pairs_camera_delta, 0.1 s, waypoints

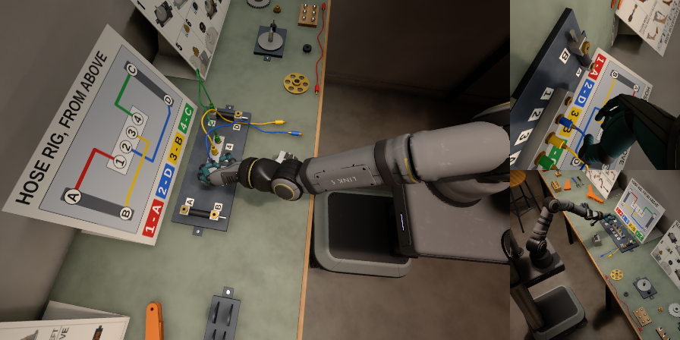R -102 -23 610, -43 -53 74, -87 45 -19, 17, tips 14 19 91, 14 59 91, 5 37 62. Base. Camera 1476, 1 -38 -92

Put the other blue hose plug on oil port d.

position x=+36 y=+8 z=-38 rotation rx=-7.7 ry=+4.7 rz=-8.6 grip=-1 thumb thumb_x=+0 thumb_y=+0 thumb_z=+0 index index_x=+0 index_y=+0 index_z=+0 middle middle_x=+0 middle_y=+0 middle_z=+0 | base forward=+0 left=+0 turn_left=+0.0
